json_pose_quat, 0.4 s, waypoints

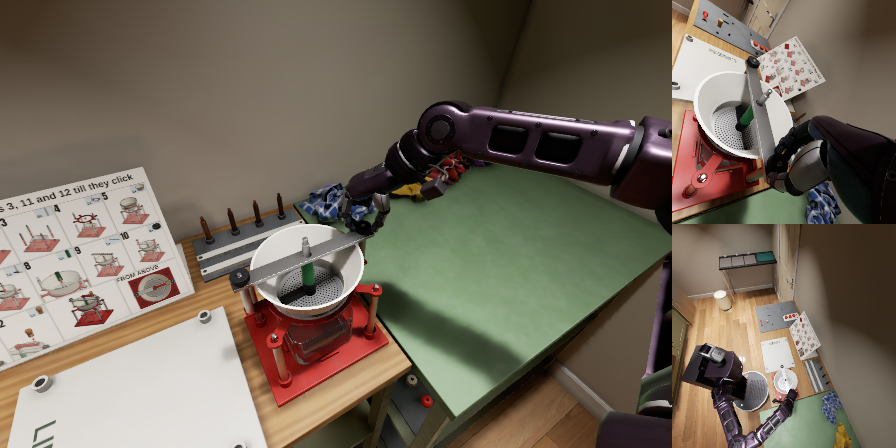R 498 -161 255, 0 0 -100, 47 88 0, 23, tips 12 21 105, 20 56 106, 5 57 106, -8 34 55, -18 33 50. Base. Head -14 41. Camera 133 -23 594, 73 -18 -66, -24 -97 0
{"arm": {"position": [0.498, -0.161, 0.255], "rotation": [0.000, 0.245, 0.970, 0.001], "gripper": 0.023, "thumb": [0.012, 0.021, 0.105], "index": [0.020, 0.056, 0.106], "middle": [0.005, 0.057, 0.106], "ring": [-0.008, 0.034, 0.055], "little": [-0.018, 0.033, 0.050]}, "base": [0.000, 0.000, 0.000], "head": [-0.244, 0.715]}

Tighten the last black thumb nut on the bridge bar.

{"arm": {"position": [0.497, -0.162, 0.254], "rotation": [0.002, 0.545, 0.839, 0.001], "gripper": 0.004, "thumb": [0.015, 0.045, 0.096], "index": [0.018, 0.044, 0.102], "middle": [0.004, 0.045, 0.101], "ring": [-0.008, 0.034, 0.052], "little": [-0.017, 0.034, 0.047]}, "base": [0.000, 0.000, 0.001]}
